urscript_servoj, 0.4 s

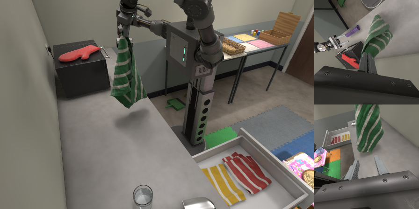R joints 101 65 -87 132 -36 16 90, 444 -154 1217, 18 84 -51, 98 -17 7, 45. L joints 149 16 -124 69 -72 73 107, 518 144 1453, 1 -44 -90, 67 67 -32, 2. Torso joints 806. Camera 772 1011 1739, -34 -70 -63, -90 43 0
servoj([1.7557, 1.1269, -1.5142, 2.2966, -0.6244, 0.2742, 1.5697]) # right
rq_move(151) # right
servoj([2.6064, 0.2864, -2.1622, 1.2031, -1.2611, 1.2782, 1.8720]) # left
rq_move(251) # left
set_torso([0.806])

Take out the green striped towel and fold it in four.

servoj([1.6217, 1.1494, -1.5435, 2.3485, -0.4971, 0.1022, 1.5878]) # right
servoj([2.6082, 0.2071, -2.2180, 1.1391, -1.2593, 1.3303, 2.0632]) # left
rq_move(255) # left
